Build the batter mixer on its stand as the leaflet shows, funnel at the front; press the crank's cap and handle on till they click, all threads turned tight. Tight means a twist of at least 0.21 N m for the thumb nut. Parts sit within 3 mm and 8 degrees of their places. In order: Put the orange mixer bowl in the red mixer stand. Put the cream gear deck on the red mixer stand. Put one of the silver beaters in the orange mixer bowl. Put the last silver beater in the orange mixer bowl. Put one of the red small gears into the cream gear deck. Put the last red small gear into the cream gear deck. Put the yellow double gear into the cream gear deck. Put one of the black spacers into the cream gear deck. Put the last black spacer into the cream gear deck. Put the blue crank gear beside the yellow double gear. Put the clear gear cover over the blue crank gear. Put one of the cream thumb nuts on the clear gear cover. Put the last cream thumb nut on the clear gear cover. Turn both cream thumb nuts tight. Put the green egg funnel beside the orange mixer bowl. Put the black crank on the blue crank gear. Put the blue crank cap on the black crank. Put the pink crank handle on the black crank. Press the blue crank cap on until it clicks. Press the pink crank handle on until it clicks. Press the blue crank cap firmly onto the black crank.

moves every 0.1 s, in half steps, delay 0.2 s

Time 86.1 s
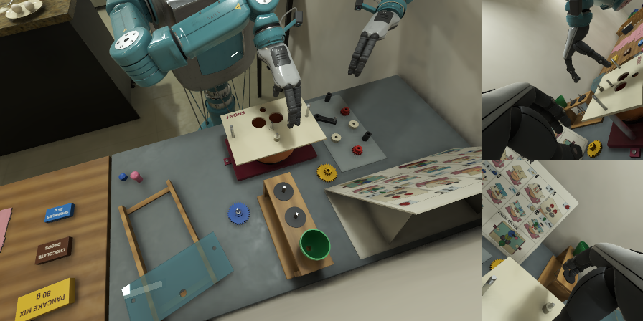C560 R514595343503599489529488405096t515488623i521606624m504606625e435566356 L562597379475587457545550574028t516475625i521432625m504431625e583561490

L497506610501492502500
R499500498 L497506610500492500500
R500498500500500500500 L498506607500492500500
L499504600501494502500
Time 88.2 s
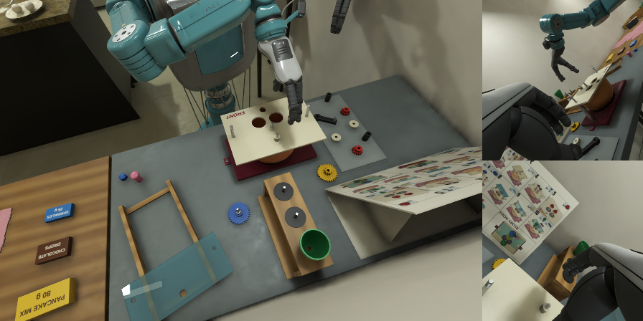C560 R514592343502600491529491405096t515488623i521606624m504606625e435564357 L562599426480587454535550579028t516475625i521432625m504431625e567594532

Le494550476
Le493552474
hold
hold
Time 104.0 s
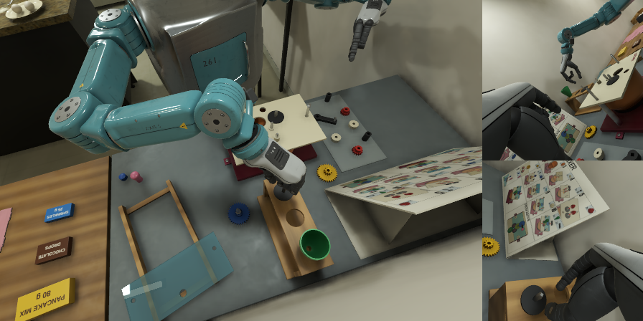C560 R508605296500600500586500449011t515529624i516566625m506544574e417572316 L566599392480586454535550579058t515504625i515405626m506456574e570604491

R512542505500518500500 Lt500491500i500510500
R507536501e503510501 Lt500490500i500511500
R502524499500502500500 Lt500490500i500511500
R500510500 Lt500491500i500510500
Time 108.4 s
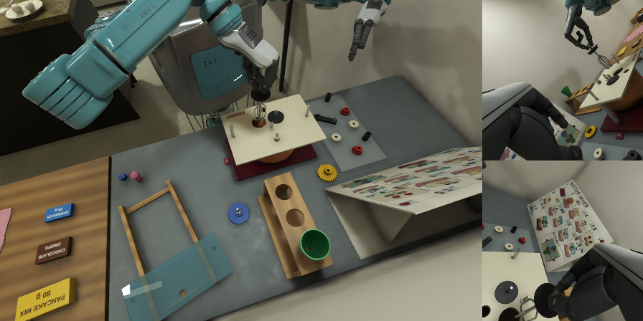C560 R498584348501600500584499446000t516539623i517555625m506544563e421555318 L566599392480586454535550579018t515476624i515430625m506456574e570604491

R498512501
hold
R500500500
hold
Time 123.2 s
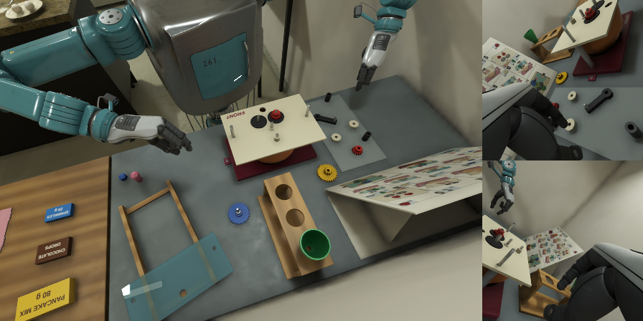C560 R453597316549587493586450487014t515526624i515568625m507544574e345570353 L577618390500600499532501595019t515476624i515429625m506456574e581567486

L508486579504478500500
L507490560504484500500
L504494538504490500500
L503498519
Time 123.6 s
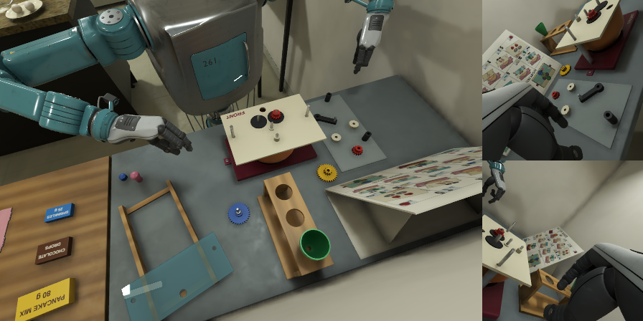C560 R453597316549587493586450487014t515526624i515568625m507544574e344571353 L577615405500600498518502598019t515477624i515429625m506456574e572596493

hold
hold
hold
hold
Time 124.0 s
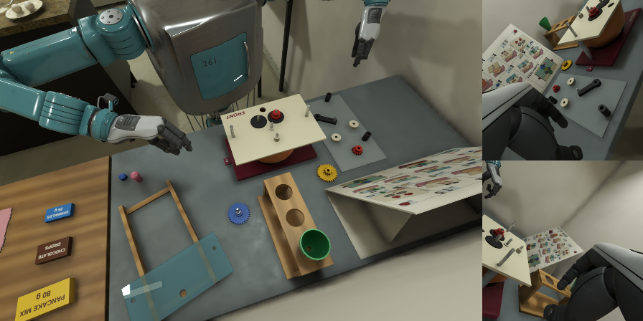C560 R453597316549587493586450487014t515526624i515568625m507544574e345570353 L578614408500600500515500599019t515476624i515429625m506456574e571598494

hold
Le498516492
Le497540477
Le495554464
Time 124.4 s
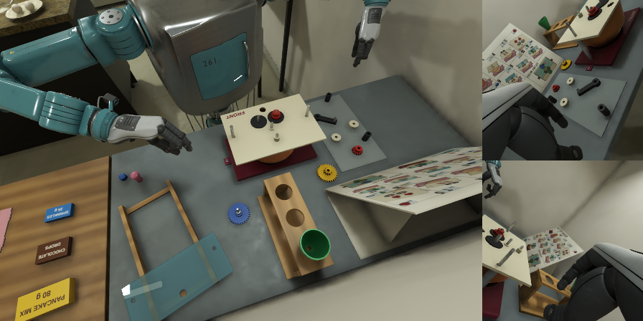C560 R453597316549587493586450487014t515526624i515568625m507544574e344570353 L578614408500600500515500599019t515476624i515429625m506456574e571599493

Le494558458
Le493556452
Le492556446
Le489554440
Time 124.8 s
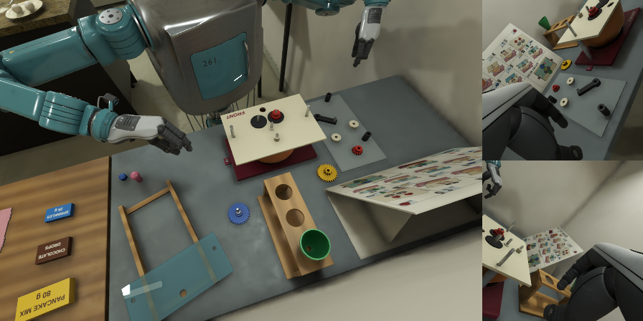C560 R453597316549587493586450487014t515526624i515568625m507544574e345570353 L578614408500600500515500599019t515476624i515429625m506456574e570611485

Le489548440
hold
Le499510485
hold
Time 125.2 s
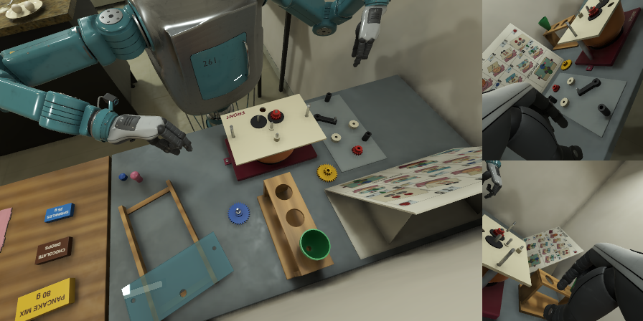C560 R453597316549587493586450487014t515526624i515568625m507544574e345570353 L578614408500600500515500599019t515476624i515429625m506456574e568620474

hold
L501500497
L500504482500504500500e508486507
L498508462500510500500e519470510
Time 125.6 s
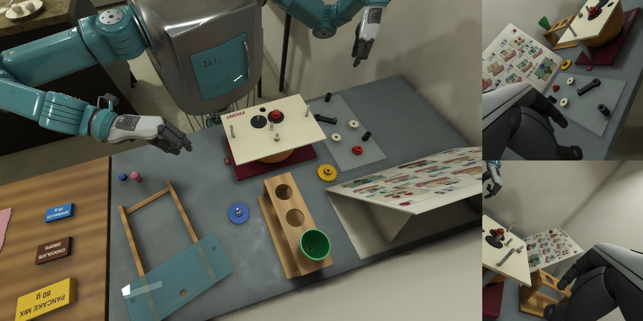C560 R453597316549587493586450487014t515526624i515568625m507544574e345571353 L578614408500600500515500599019t515476624i515429625m506456574e568620473

L498516436500518500500e534454505
L498520415500522500500e538460473
L497522404498526501500
L496522398498528501500
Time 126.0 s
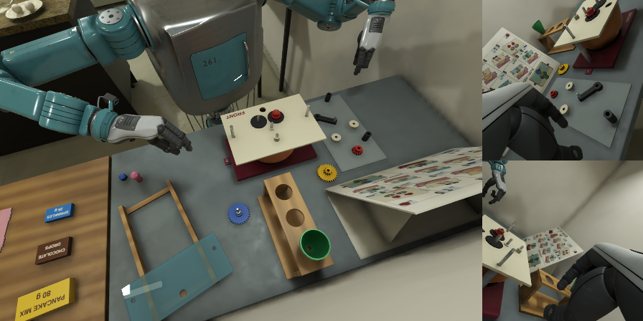C560 R453597316549587493586450487014t515526624i515568625m507544574e345571353 L577617396500600501526499597019t515476624i515429625m506456574e574612472

L495524396497528499500
L497524395497528499500
L495522396498528501500
L495522396498528501500
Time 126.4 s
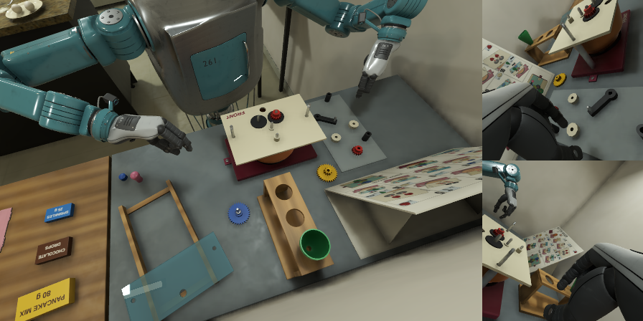C560 R453597316549587493586450487014t515526624i515568625m507544574e345570353 L577622375500600501545499589019t515476624i515429625m506456574e577612453

L495524396497528499500
L495524396499526498500
L495520405499524498500
L494516417497522499500
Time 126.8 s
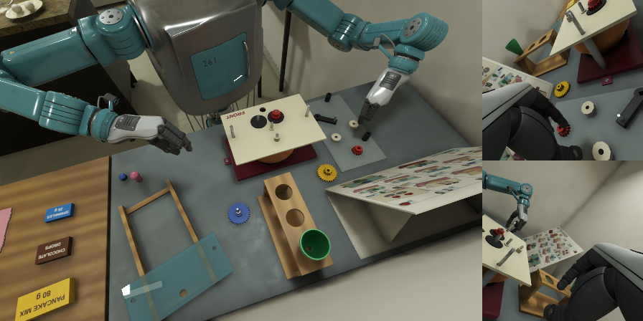C560 R453597316549587493586450487014t515526624i515568625m507544574e345570353 L576627353500600501562499579019t515476624i515429625m506456574e575609430

L497512438497516499500
L497508461499510498500
L499504480499506498500
hold
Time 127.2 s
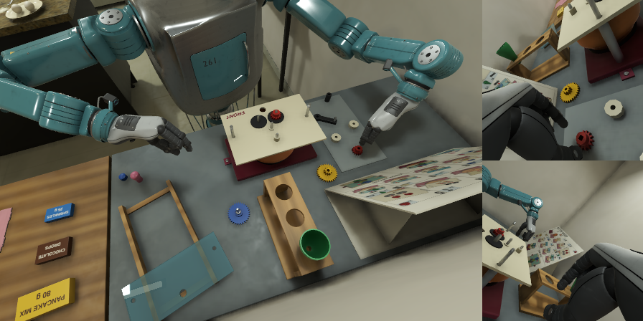C560 R453597316549587493586450487014t515526624i515568625m507544574e345570353 L575630339500600501571499570019t515476624i515429625m506456574e570603416

hold
hold
L500504500500494500500
L498508501500488500500
L498510501498480501500
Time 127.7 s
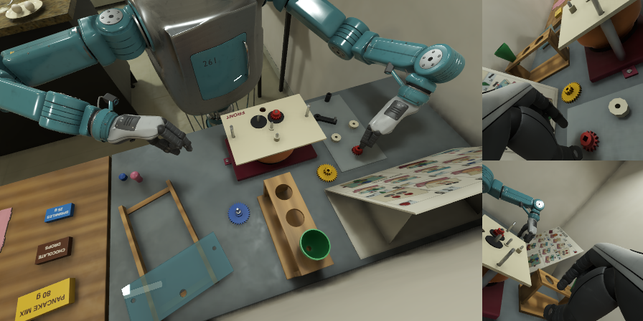C560 R453597316549587493586450487014t515526624i515568625m507544574e345570353 L575630339500600500571500570019t515476624i515429625m506456574e570603416

L498512501498476501500
L496516502500472500500
L496516502500472500500
L496516502500472500500
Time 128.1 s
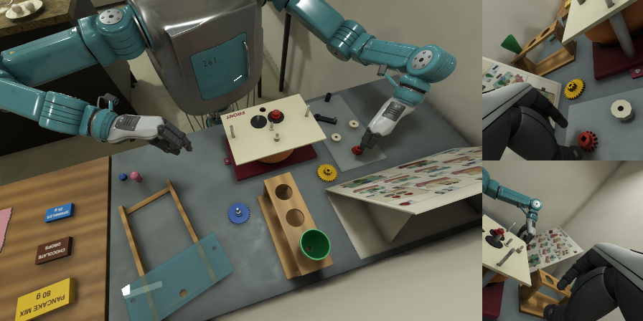C560 R453597316549587493586450487014t515526624i515568625m507544574e345570353 L575633339500600500560500580019t515476624i515429625m506456574e570608420

L496516502500474500500
L496516502500474500500
L498518501500476500500
L498520501500484500500
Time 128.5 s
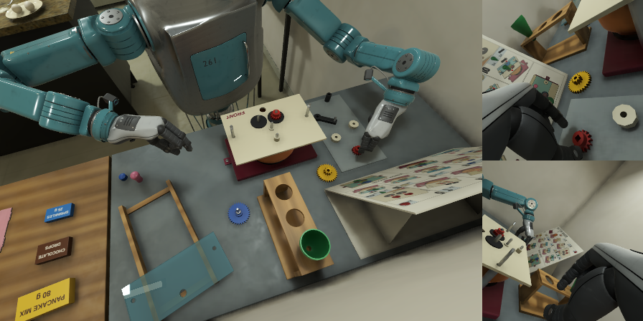C560 R453597316549587493586450487014t515526624i515568625m507544574e345570353 L574636339500600500543500590019t515476624i515429625m506456574e570613425

L500522500500492500500
L500516500
L499508498
hold
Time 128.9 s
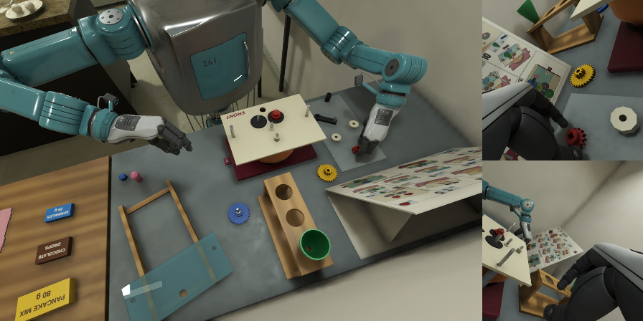C560 R453597316549587493586450487014t515526624i515568625m507544574e345570353 L574640340500600500533500594019t515476624i515429625m506456574e569615427

hold
hold
Lt500496500i500505500
hold
Lt500496500i500506500
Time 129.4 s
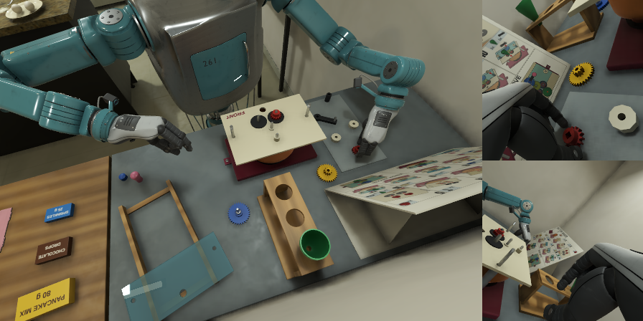C560 R453597316549587493586450487014t515526624i515568625m507544574e345570353 L574641339500600500533500594016t515475624i515432626m506456574e568615426

Lt500496500i500506500
Li500506500
Lt499496500i500506500
Lt500496500i501506500
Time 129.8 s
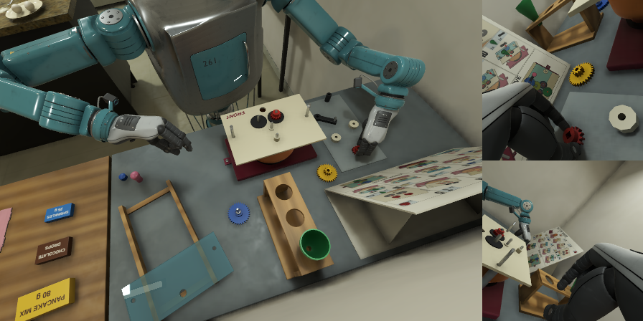C560 R453597316549587493586450487014t515526624i515568625m507544574e345570353 L574641339500600500533500594008t516471624i515438626m506456574e569615426

Lt500496500i501506500
Lt500501500i501507500
Lt500497499i500505498
Lt500492497i501508496m500500498
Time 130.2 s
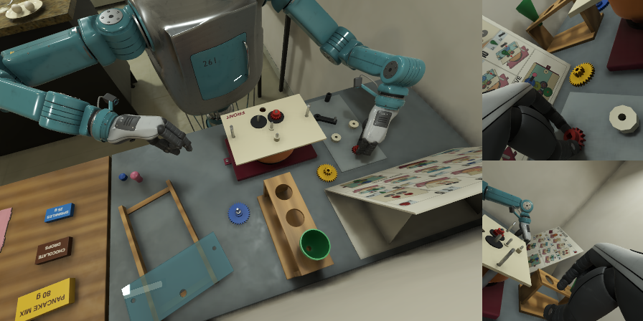C560 R453597316549587493586450487014t515526624i515568625m507544574e345570353 L574641339500600500533500594005t515470625i516443627m506456574e569615426

Lt501486496i502510495m500500497
L500490500m500500497
L500472500i502511496m500500497
L497444499m500500497
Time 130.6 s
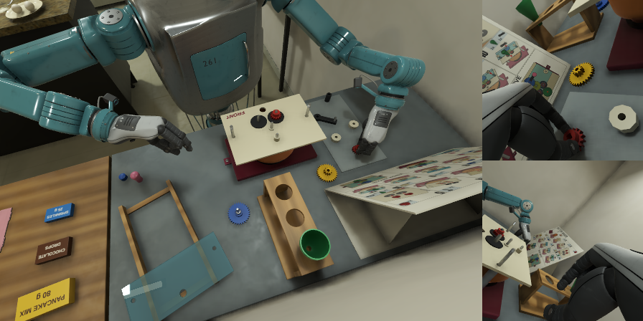C560 R453597316549587493586450487014t515526624i515568625m507544574e345570353 L574639339500600500533500594003t515468624i516443625m506456571e569615426

L494420501500502500500i502512496m500500497
L485404501500504500500
L472400503501506502500m500500497
L455404506501506502500
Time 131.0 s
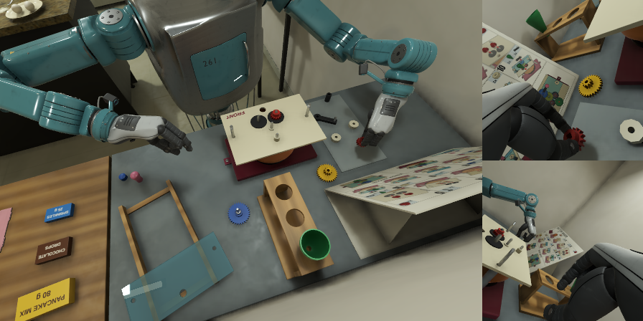C560 R453597316549587493586450487014t515526624i515568625m507544574e345570353 L572625340500600500535500594003t515467624i516443626m507456568e571609423

L440414507500506500500t502489497m500500497
L425428508500506500500
L411442511500506500500m500500497
L403456513e493484479
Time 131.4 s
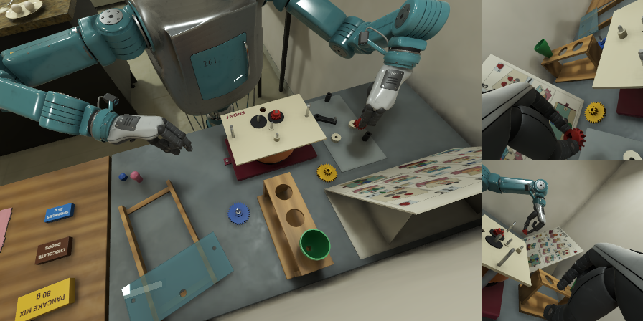C560 R453597316549587493586450487014t515526624i515568625m507544574e345570353 L560607341500600500539500592003t515468624i516443626m507456565e571603417

L398468513501504502500e495484482
L397474514501506502500e497478481
L396476512e494478476
L396476512500504500500e492470472
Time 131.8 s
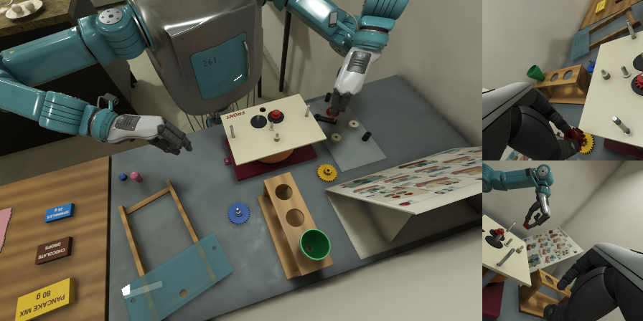C560 R453597316549587493586450487014t515526624i515568625m507544574e345570353 L539599344500600500542500591003t515468624i516443626m507456563e570599413

L394480513501506502500e484472465
L394484513499506503500e474478459
L394492513499506503500e475474461
L402508511500506500500e476484467
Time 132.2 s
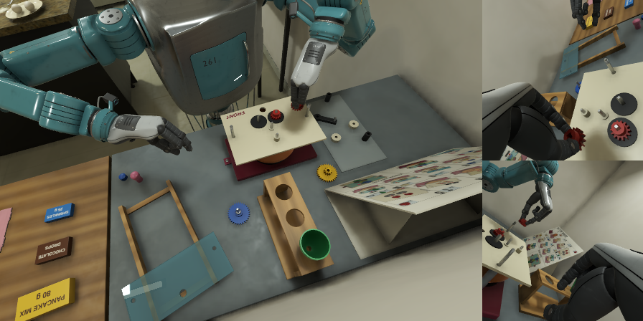C560 R453597316549587493586450487014t515526624i515568625m507544574e345570353 L516595347500600500545500589003t515468624i516443626m507456563e567594405

L420530511
L447542508501504502500
L477540503
L494528501
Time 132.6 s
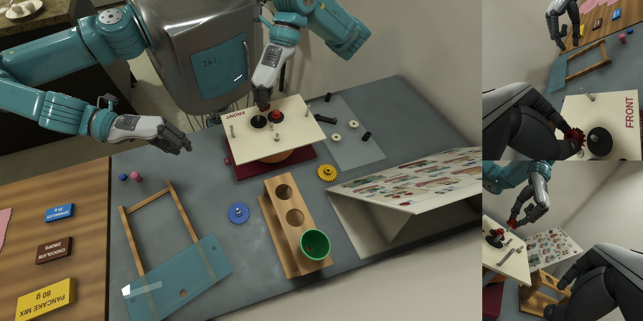C560 R453597316549587493586450487014t515526624i515568625m507544574e345570353 L499599349500600500548500588003t515468624i516443626m507456563e561593400

L500514500
hold
hold
hold
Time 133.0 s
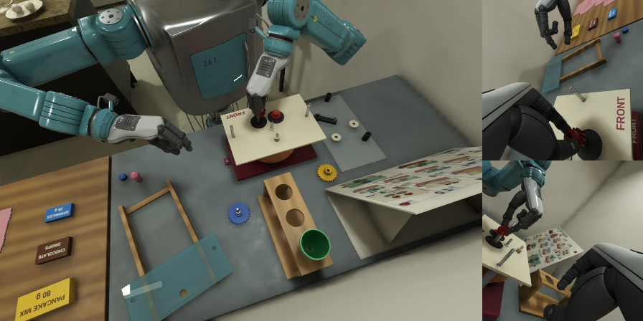C560 R453597316549587493586450487014t515526624i515568625m507544574e345570353 L498603349500600501548500588003t515468624i516443626m507456563e561596401

L500504500496500500500
L497508499493502499500
L497512499
L498514501499500498500
L500520500
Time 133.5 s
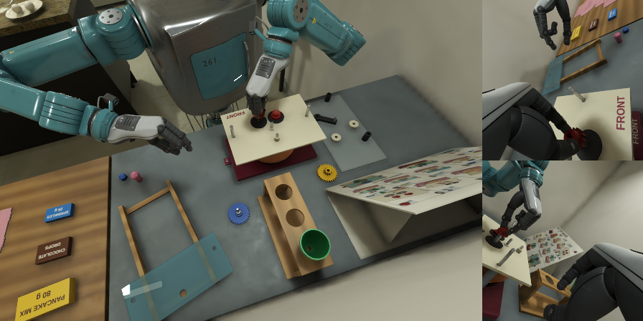C560 R453597316549587493586450487014t515526624i515568625m507544574e345570353 L498605349500600497549502587003t515468624i516443626m507456563e562598402

L500524500
L500524500
L500520500
L500512500
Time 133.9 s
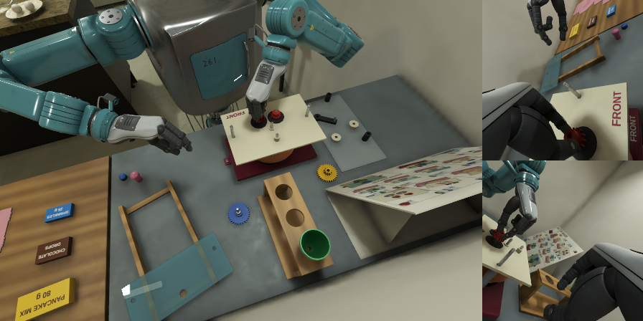C560 R453597316549587493586450487014t515526624i515568625m507544574e345570353 L498609349501600497549502587003t516468624i516443626m507456563e562600404

hold
hold
L500500500t501491498i501509497m500499500
L500502500t500497499i500503499
L500500500t500501500i500499500m500501500
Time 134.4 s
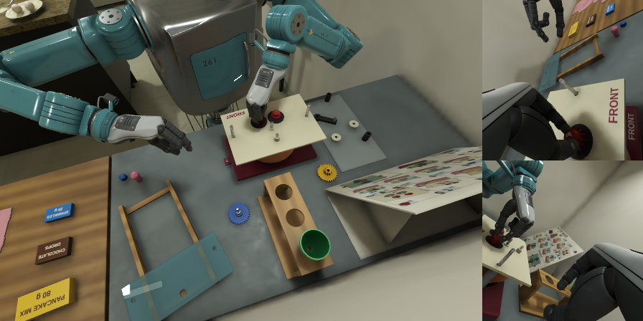C560 R453597316549587493586450487014t515526624i515568625m507544574e345570353 L498611349501600497549502587003t515468624i516443626m507455563e562601404

L500496500t500501500i500499500m500501500
L500480500t500502500i500498500
L504464498500502500500t500502500i500498500
L522450486500510500500t500506500i499493500m500500502
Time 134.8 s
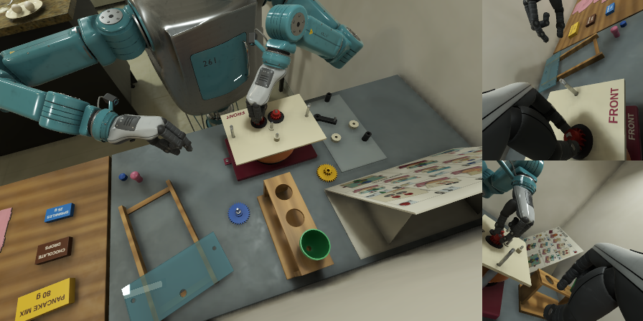C560 R453597316549587493586450487014t515526624i515568625m507544574e345570353 L498609349501600497549502587006t515469624i516441626m507456563e562600404

L545448474500518500500t500509500i499489500
L568468462503522501500t500506500m500500507
L582494454503522501500t500502500m500500505
L587512451500518500500
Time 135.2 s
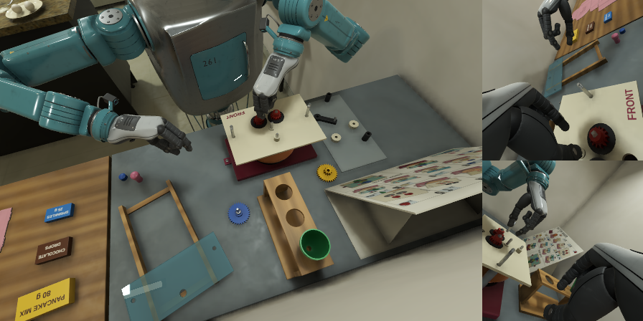C560 R453597316549587493586450487014t515526624i515568625m507544574e345570353 L507600344500600498558501581018t515477624i515432626m507456566e564594403

L587522451500518500500m500500502
L587528451500518500500
L586532452499518498500m499500502
L582538454499518498500m499500502
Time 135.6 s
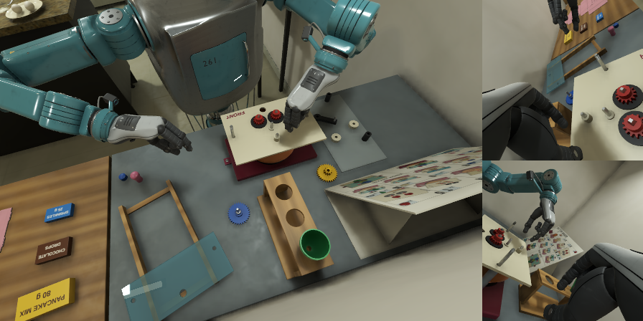C560 R453597316549587493586450487014t515526624i515568625m507544574e344570353 L527605332499600499570501571019t515477624i515430626m507457571e567594406

L579546456499518498500m500500502
L572560460501518497500m500500502
L561570465501520497500m500500502
L545576474500518500500
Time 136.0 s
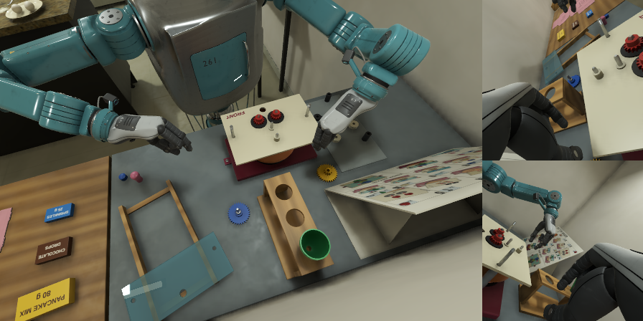C560 R453597316549587493586450487014t515526624i515568625m507544574e344570353 L542614324499600499578501563019t515477624i515429626m506457573e565592403

L530572484500516500500
L514558493499510498500
L505538497499506498500
L502518499
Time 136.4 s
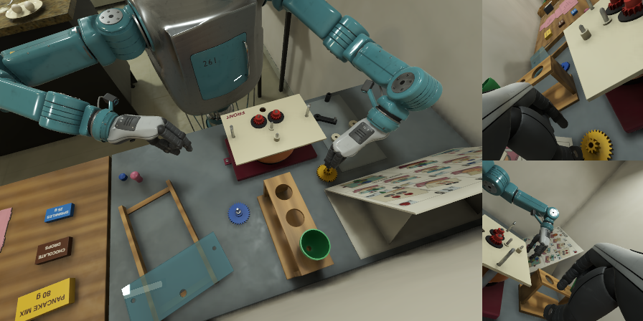C560 R453597316549587493586450487014t515526624i515568625m507544574e344570353 L549628320499600500584501553019t515477624i515429626m506457574e560593399

L500506500
hold
hold
hold
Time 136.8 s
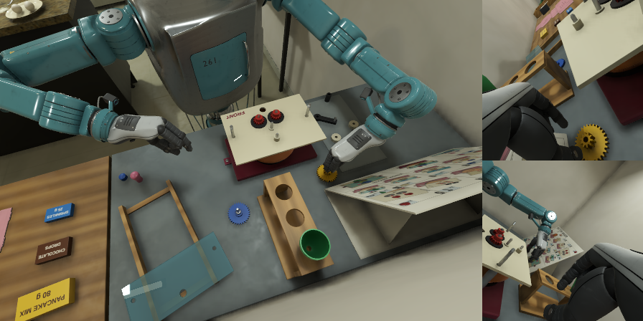C560 R453597316549587493586450487014t515526624i515568625m507544574e345570353 L549631320499600500585501552019t515477624i515429626m506457574e560594399

L498512501
L496526505
L494538506
L494542506
L497536504
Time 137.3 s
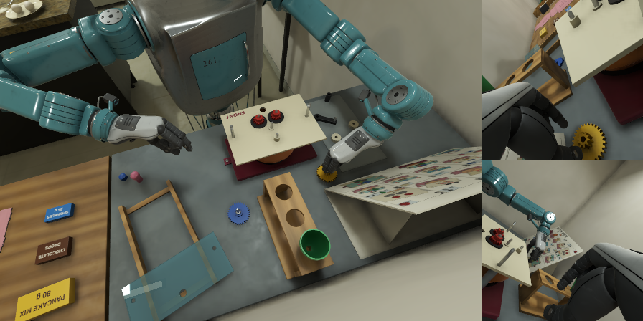C560 R453597316549587493586450487014t515526624i515568625m507544574e345570353 L548634321499600500585501553019t515477624i515429626m506457574e559597400

L499526503501500497500
L500512500
L499504498
hold
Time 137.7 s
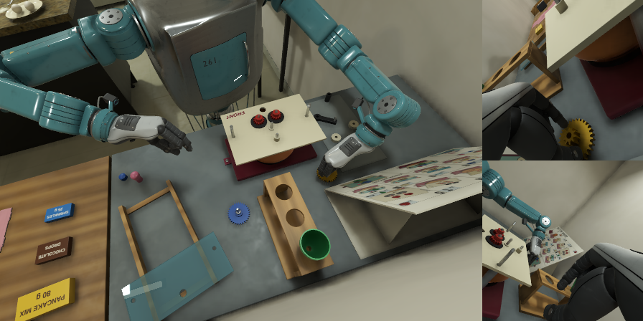C560 R453597316549587493586450487014t515526624i515568625m507544574e345570353 L548641322500600500585500553019t515477624i515429626m506457574e559599401

hold
Lt500495500i500507500
hold
Li500507499
Lt500496500i501507499
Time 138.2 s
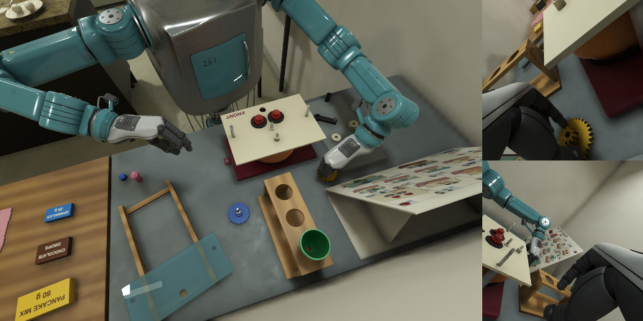C560 R453597316549587493586450487014t515526624i515568625m507544574e345570353 L548641321500600500585500553015t515474624i515433626m506457574e559599400

Lt500496500i501506500
L497500499t500496500
Lt500499500i500501500
Lt500495499i500505498m500500499
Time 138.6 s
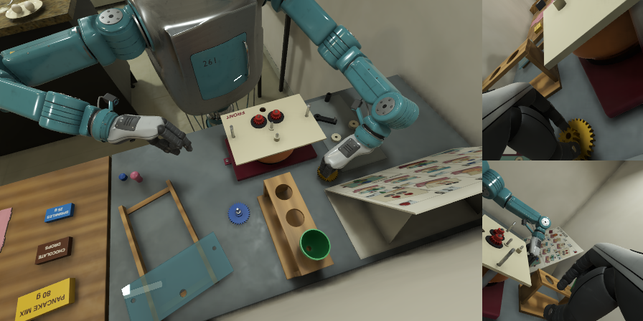C560 R453597316549587493586450487014t515526624i515568625m507544574e345570353 L548641321501600500585500553007t515471625i516440626m506457574e559599400

Lt501490497i501509496m500500497
Lt501489496i502510496
L500490500t501487496i502511496m500500497
L500474500t501488497m500500497
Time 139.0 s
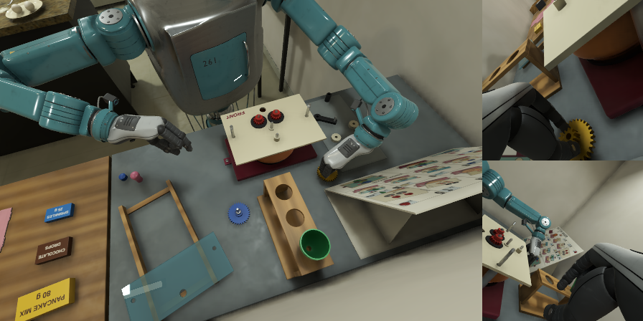C560 R453597316549587493586450487014t515526624i515568625m507544574e345570353 L547641321501600500585500553006t515469624i516441625m506457572e559599400

L500448500i501511497m500500497
L500426500m500500497
L494410497
L485404492m500500497
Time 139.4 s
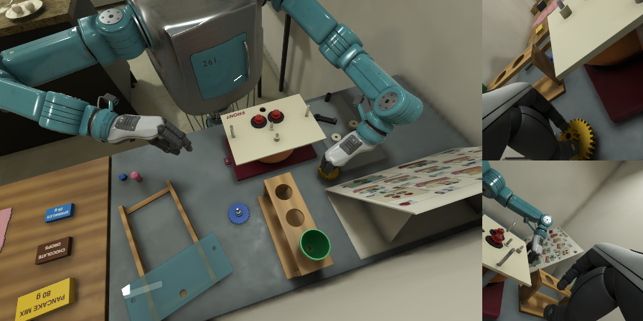C560 R453597316549587493586450487014t515526624i515568625m507544574e345570353 L547634321501600500585500553005t515469624i516441625m506456569e560596400

L465410489
L443422487m500500497e489462479
L427438498e491478487
L419448518e499496498
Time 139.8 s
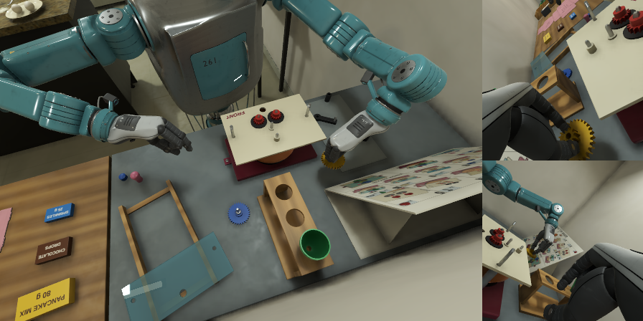C560 R453597316549587493586450487014t515526624i515568625m507544574e345571353 L542615320501600500585500553005t515469624i516441625m506456566e559587396

L420456538m500499498
L423462552
L426466562
L430470569501502502500
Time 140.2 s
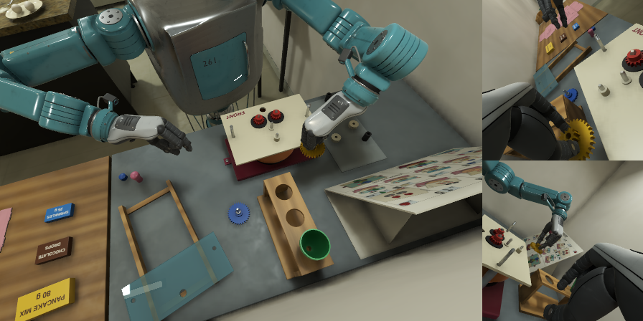C560 R453597316549587493586450487014t515526624i515568625m507544574e345570353 L525604325501600500585499553005t515469624i516441625m506456563e560588397

L436482568
L444498561
L460512544501500502500
L480524522
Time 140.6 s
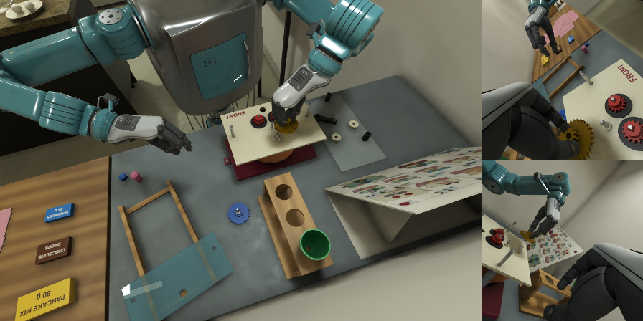C560 R453597316549587493586450487014t515526624i515568625m507544574e345570353 L511599339501600500585499552006t515469624i516441625m506455562e561592400

L494522506
L500512500
hold
hold
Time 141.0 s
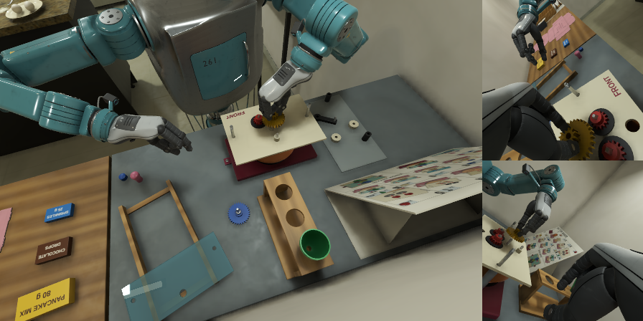C560 R453597316549587493586450487014t515526624i515568625m507544574e345570353 L507603343500600500585500552006t515469624i516441625m506455562e562595401

hold
L497506499499500503500
L494512501500500504500
L496514502
L500514500
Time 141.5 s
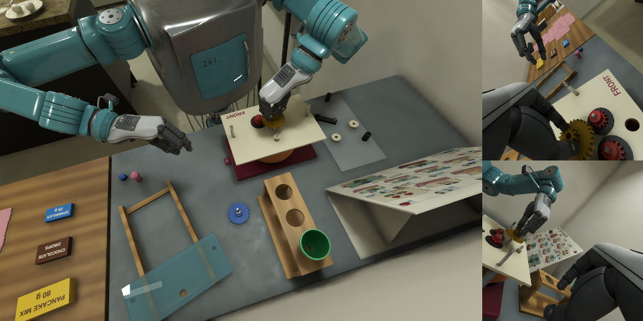C560 R453597316549587493586450487014t515526624i515568625m507544574e345570353 L507604343499600500585501552006t515469624i516441625m506455562e562596402

L500520500
L500524500
L500522500
L500518500
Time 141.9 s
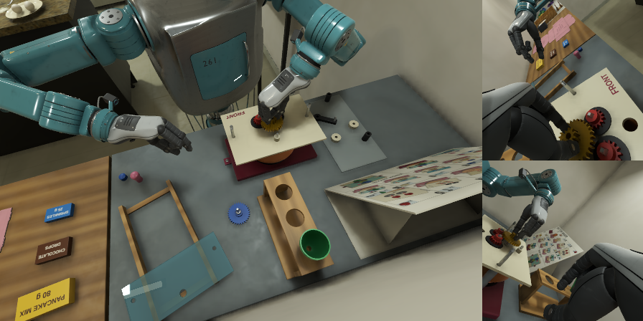C560 R453597316549587493586450487014t515526624i515568625m507544574e345570353 L506608343498600500585501552006t515469624i516441625m506455562e562599403

hold
L500504500
hold
hold
